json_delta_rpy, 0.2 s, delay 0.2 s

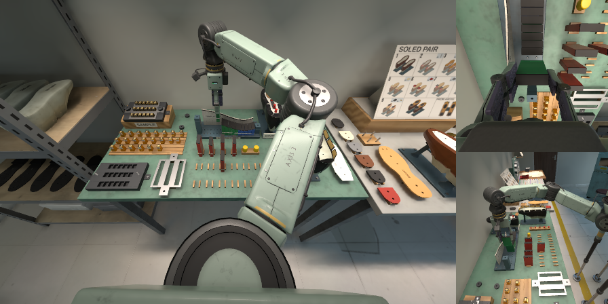R 802 60 167, 0 0 -100, -100 -3 0, 50. Base. Head 1 50. Camera 233 2 544, 64 1 -77, 2 -100 0

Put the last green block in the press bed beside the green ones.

{"arm": {"position": {"x": 0.0, "y": -0.3, "z": -13.4}, "grip": 0.37}}
